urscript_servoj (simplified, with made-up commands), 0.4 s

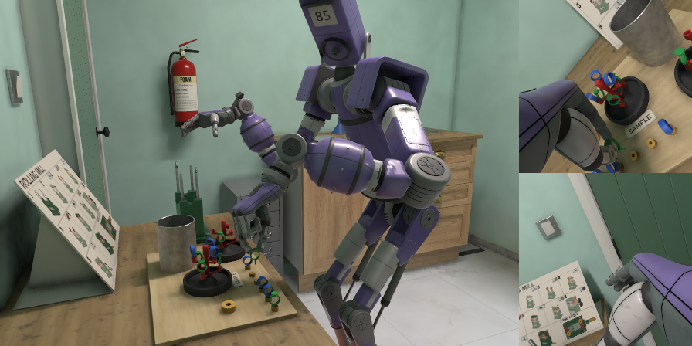R joints 47 5 25 130 40 -88 41, 527 -214 1079, 47 74 -49, 88 -45 16, 96, tips 15 -12 123, 21 106 124, 4 106 125, -13 107 122. L joints 42 55 -13 112 31 -79 23, 507 378 891, -1 24 -97, -100 -5 0, 2, tips 15 -33 124, 16 -57 125, 6 -44 68, -10 -41 60. Torso joints 426. Base. Camera 708 1115 1224, -28 -94 -22, -96 29 -3
right: servoj([0.8182, 0.0959, 0.4280, 2.2680, 0.7031, -1.5285, 0.7228])
right: rq_move(0)
right: set_thumb([0.015, -0.012, 0.123])
right: set_index([0.021, 0.106, 0.124])
right: set_middle([0.004, 0.106, 0.125])
right: set_ring([-0.013, 0.107, 0.122])
left: servoj([0.7328, 0.9529, -0.2331, 1.9531, 0.5476, -1.3766, 0.4052])
left: rq_move(249)
left: set_thumb([0.015, -0.033, 0.124])
left: set_index([0.016, -0.057, 0.125])
left: set_middle([0.006, -0.044, 0.068])
left: set_ring([-0.010, -0.041, 0.060])
set_torso([0.426])
set_base([0.000, 0.000, 0.0000])

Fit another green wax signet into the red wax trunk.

left: servoj([1.0527, 0.6943, -0.4384, 1.9783, 0.3043, -1.8261, 0.6428])
left: rq_move(255)
left: set_thumb([0.015, -0.037, 0.123])
left: set_index([0.016, -0.053, 0.124])
left: set_middle([0.006, -0.044, 0.067])
